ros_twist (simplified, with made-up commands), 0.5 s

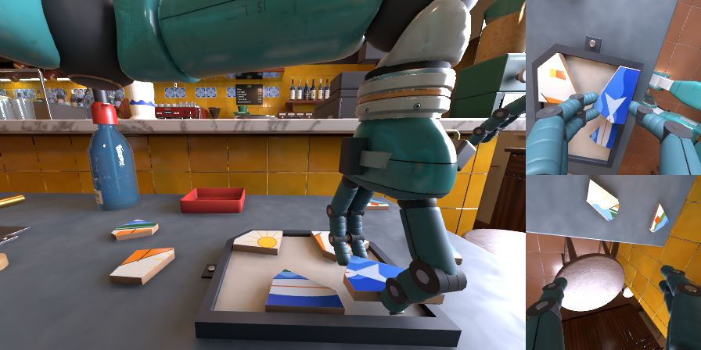R 441 -383 159, 41 -15 -90, 90 24 37, 126, tips 0 -75 146, 12 74 147, -12 74 147. L 348 -104 52, 2 0 -100, -99 -15 -2, 39, tips 0 29 145, 12 -29 147, -12 -27 146. Base. Camera 192 2 184, 98 2 -21, 2 -100 0

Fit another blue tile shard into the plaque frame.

right_twist: {linear: {x: 0.000, y: 0.000, z: 0.000}, angular: {x: 0.00, y: 0.00, z: 0.00}}
right_gripper: {position: 0.126}
right_thumb: {thumb_x: 0.000, thumb_y: 0.000, thumb_z: 0.000}
right_index: {index_x: 0.000, index_y: 0.000, index_z: 0.000}
right_middle: {middle_x: 0.000, middle_y: 0.000, middle_z: 0.000}
left_twist: {linear: {x: 0.006, y: 0.005, z: -0.019}, angular: {x: 0.00, y: 0.00, z: 0.00}}
left_gripper: {position: 0.025}
left_thumb: {thumb_x: 0.000, thumb_y: 0.000, thumb_z: 0.000}
left_index: {index_x: 0.000, index_y: 0.000, index_z: 0.000}
left_middle: {middle_x: 0.000, middle_y: 0.000, middle_z: 0.000}
cmd_vel: {linear: {x: 0.000, y: 0.000}, angular: {z: 0.000}}
